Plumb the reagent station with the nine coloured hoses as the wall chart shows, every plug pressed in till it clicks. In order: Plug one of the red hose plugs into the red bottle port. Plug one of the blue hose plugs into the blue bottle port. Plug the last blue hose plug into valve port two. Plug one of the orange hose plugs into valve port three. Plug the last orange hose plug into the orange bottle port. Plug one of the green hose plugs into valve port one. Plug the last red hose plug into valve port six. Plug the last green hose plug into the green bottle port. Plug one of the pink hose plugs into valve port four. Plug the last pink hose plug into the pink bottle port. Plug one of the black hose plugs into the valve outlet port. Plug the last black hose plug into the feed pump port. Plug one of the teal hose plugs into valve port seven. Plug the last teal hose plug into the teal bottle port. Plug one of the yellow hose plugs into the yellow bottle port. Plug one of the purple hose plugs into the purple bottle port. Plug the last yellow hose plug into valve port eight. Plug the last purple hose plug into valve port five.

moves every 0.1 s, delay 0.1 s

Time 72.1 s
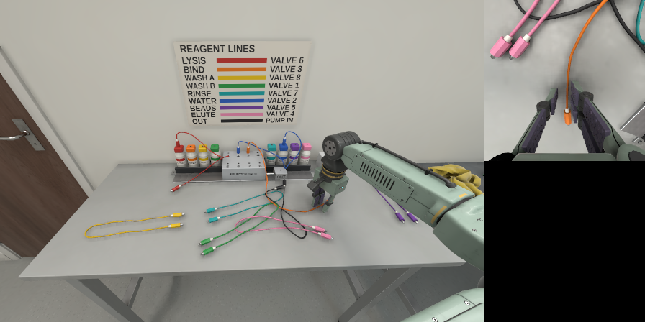C536 R572622357506600503457500590023e587559267 E506536

hold
hold
hold
hold
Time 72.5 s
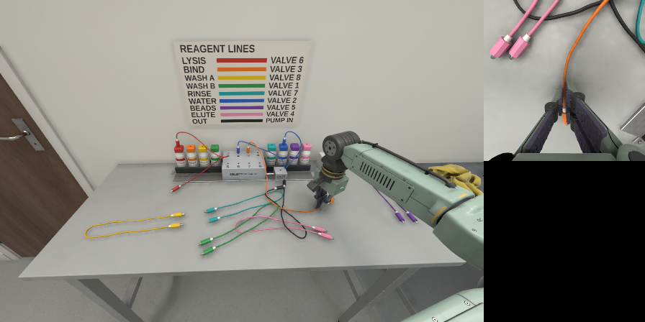C536 R572622357506600503457500590003e587559267 E506536

R500499500
R500498500
R500495500
R500487500
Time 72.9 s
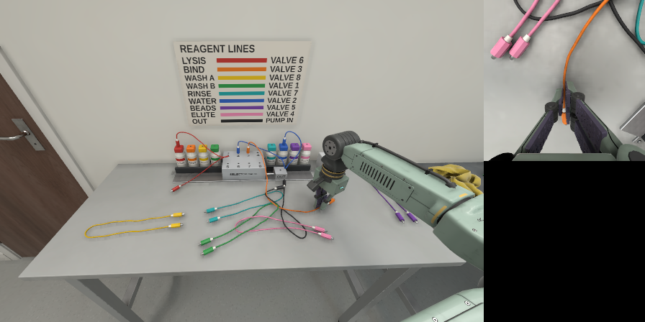C536 R572622357506600503457500590003e587559267 E506536

R500479500
R500474500
R500476500e496486500
R500483500
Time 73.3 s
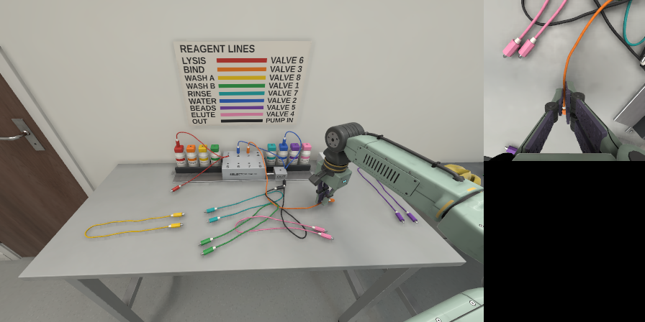C536 R572615358506600503457500590003e586556267 E506536

R500491500
hold
hold
hold
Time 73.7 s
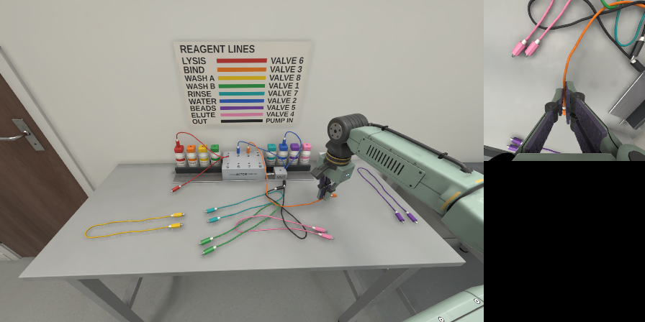C536 R572610357506600503457500590003e585553267 E506536

hold
R500501500
R500503500
R500509500
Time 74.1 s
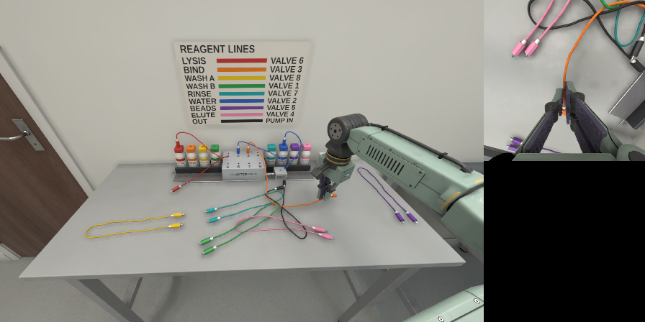C536 R572610357506600503457500590003e585553267 E506536

R500515500
R501519500
R500520500
R500517500
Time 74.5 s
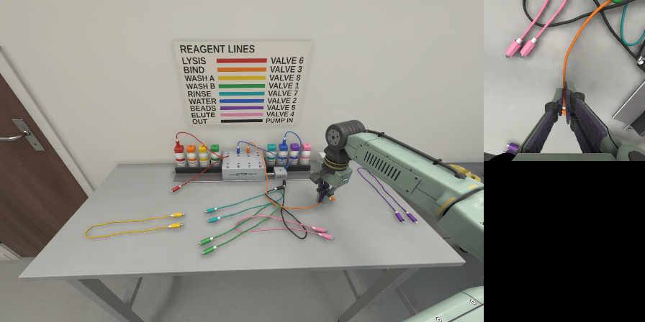C536 R572615358506600503457500590003e586556267 E506536

R500514500e501504500
R500509500
R500504500500500500523
hold
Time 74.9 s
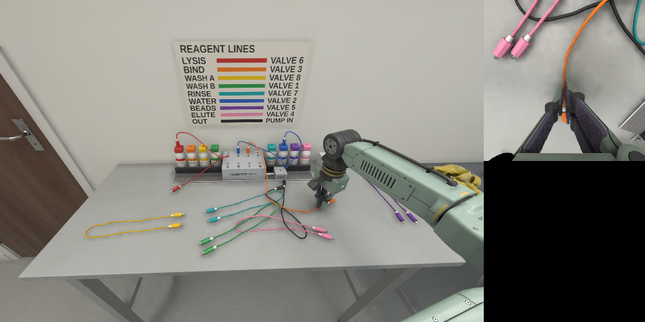C536 R572621357506600503457500590003e586558268 E506536

hold
hold
hold
hold
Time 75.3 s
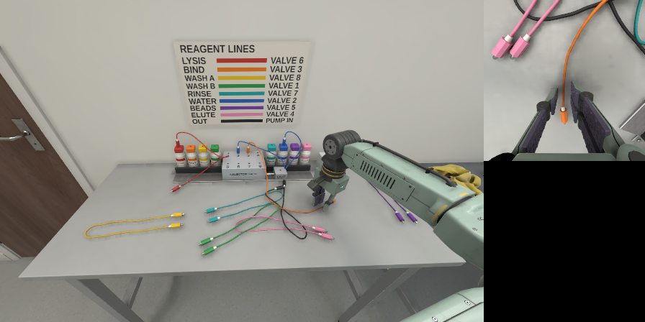C536 R572622358506600503457500590026e586559268 E506536

hold
R500498500
R500495500
R500489500
R500483500500500500519
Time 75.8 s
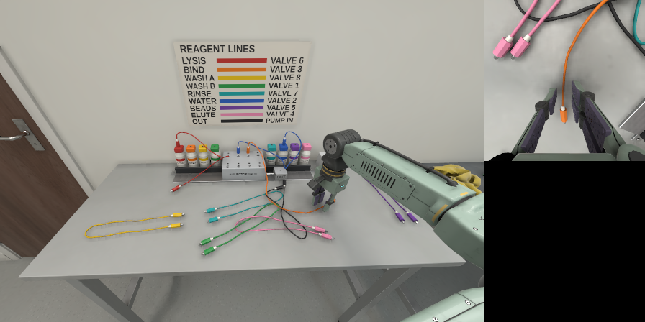C536 R572621358506600503457500590026e586558267 E506536

R500478500
R500478500
R500484500
R500492500e498494500
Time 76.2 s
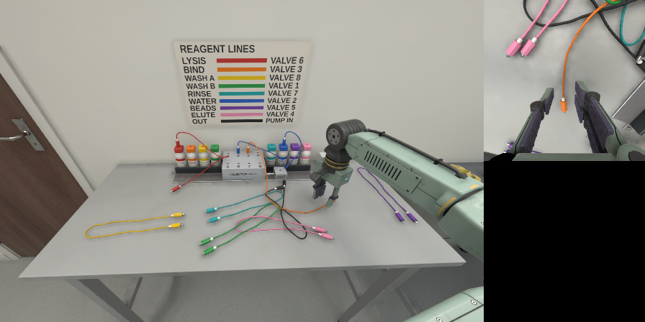C536 R572613358506600503457500590041e586555267 E506536

R500497500e498494500
Re499497500
hold
R500500500
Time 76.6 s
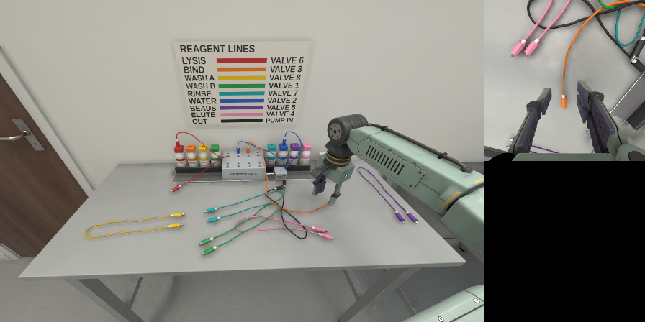C536 R572610357506600503457500590045e585553267 E506536

R500500501500500500478
R501500501
R504502502500499500500
R511505504500497499500
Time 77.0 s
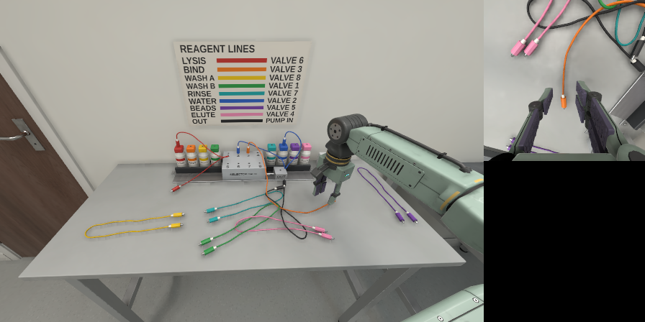C536 R572610358506600503457500590037e585553267 E506536

R517508507501495499500
R518511508501495500500
R516513507500495500500
R511516504
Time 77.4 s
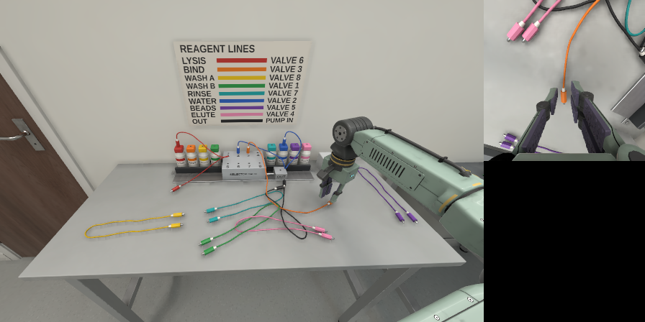C536 R578613360506600504452500588023e586556268 E506536

R505517502
R501515500e501504500
R500512500
R500507500
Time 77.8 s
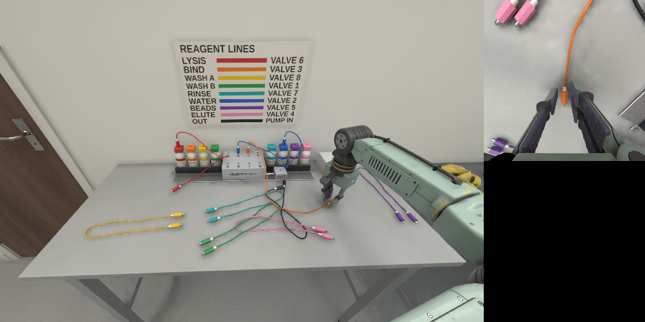C536 R581620361506600503449500586023e586560269 E506536

hold
R500501500
R500500500500500500477
hold
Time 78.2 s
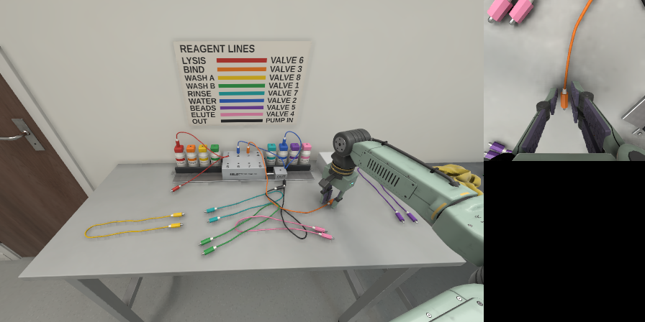C536 R581622361507600504449500586023e586560269 E506536

R500500500
hold
hold
hold
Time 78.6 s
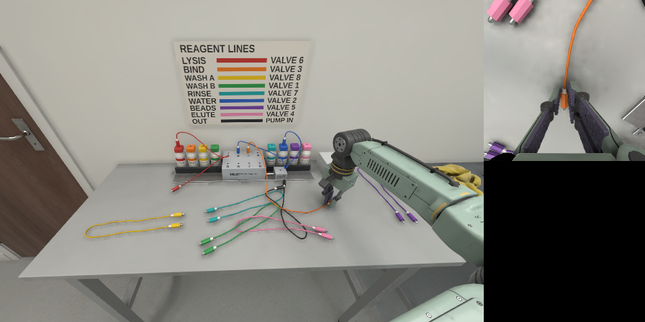C536 R581622361507600503449500586013e587560269 E506536

hold
R500498500
R500495500
R500487500
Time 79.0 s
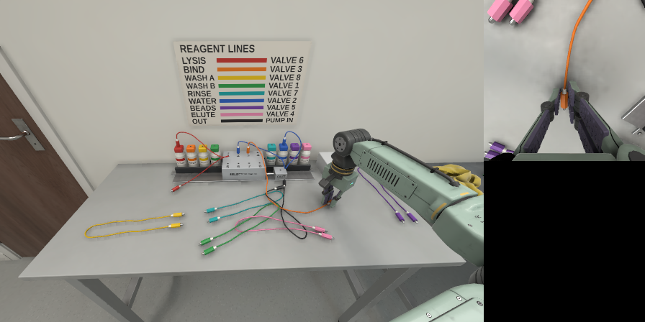C536 R581621361507600504449500586013e586560269 E506536

R500479500
R500475500
R500475500e496486499
R500483500
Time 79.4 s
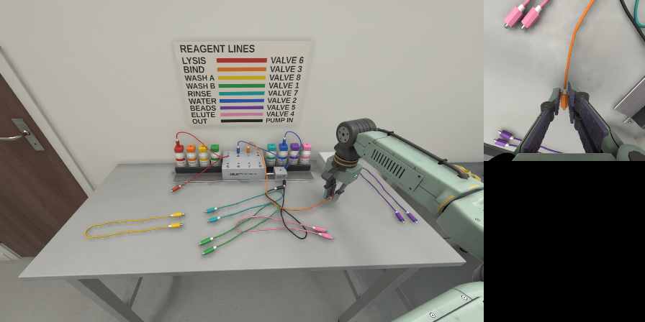C536 R581613361507600504449500586013e586558269 E506536

R500490500
hold
hold
hold
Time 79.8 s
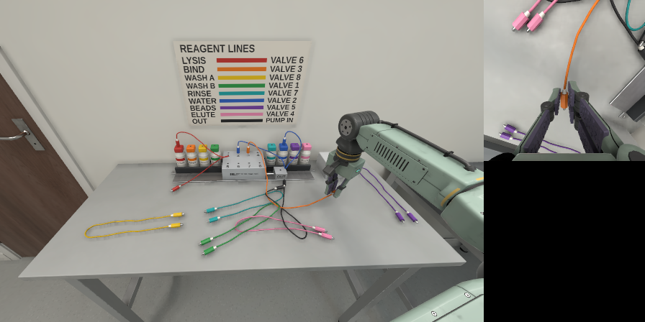C536 R581609361507600504449500586013e585554269 E506536

R499499499500499500500
R496497497501497500500
R489491493501490500500
R481486488501482499500
R473481485501471498500
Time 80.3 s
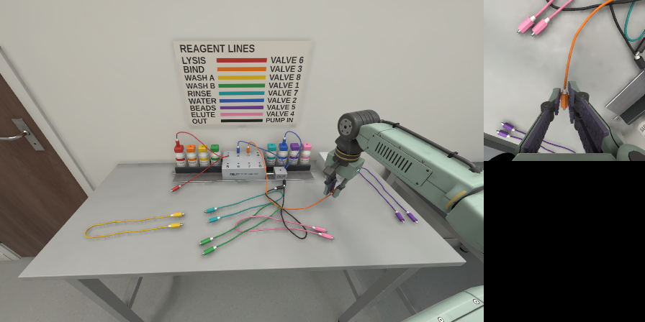C536 R577607359506600505441499581013e585554267 E506536

R467479483501464497500e501492484
R462478483501459496500e501493484
R460479484502457495500e500495489
R458482486501456495500e501499494
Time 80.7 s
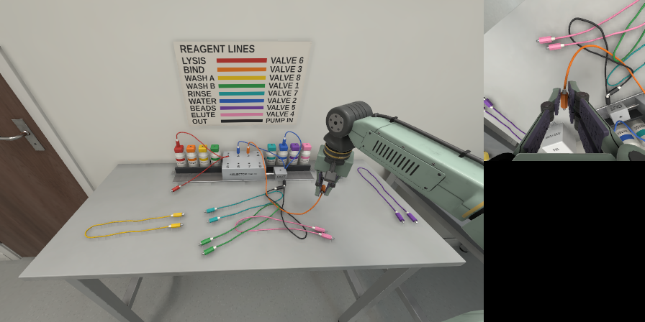C536 R563598353508599511409503540013e586551261 E506536

R458484488501457495500e500500499
R457485490501458494500e499500505
R456486491501458493500e498499509
R454486493502458492500e497499514
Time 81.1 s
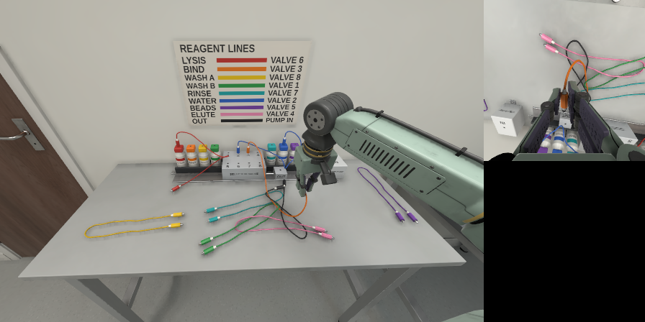C536 R546591348508598518403512480013e585551260 E506536

R455488495502458491500e496499518
R454489497501458490500e494497523
R454490499501459490500e491496527
R453490500502459489500e489495530
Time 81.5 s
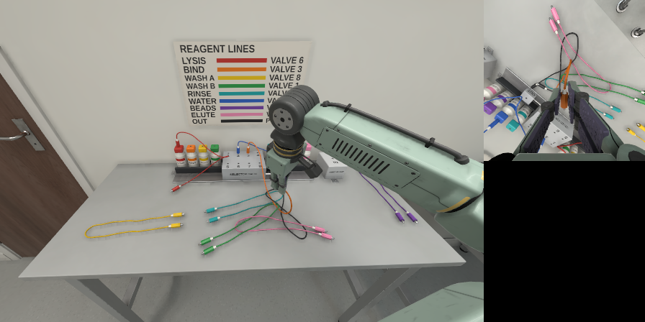C536 R527586346508596525433524429013e584550267 E506536

R453491502503460488500e487494531
R453492505506463487500e485492530
R453493508509466487500e483491529
R452493510513469487500e481488527
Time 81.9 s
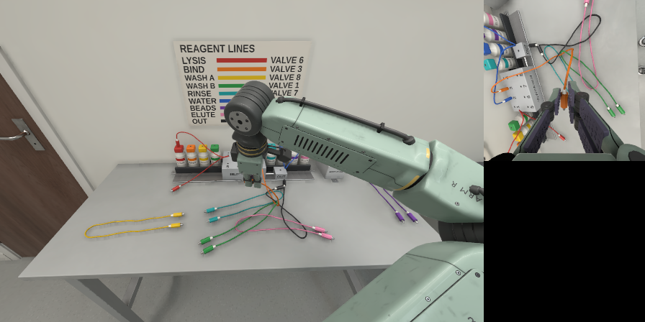C536 R507583348509593536486537408013e578546280 E506536

R454493512515473487500e481496531
R454494515517475486500e477501536
R456496518517476485500e474505539
R456497522517477483500e470502538
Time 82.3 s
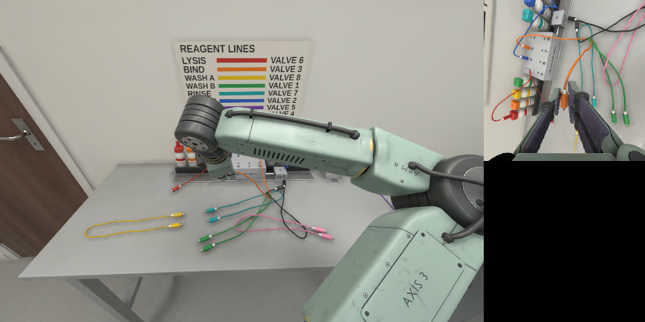C536 R488580354510581558530553421013e570544293 E506536

R458497524517479482500e468504537
R459498527518480480500e466501533
R461498530519481479500e466503531
R464499533519483477500e467504528
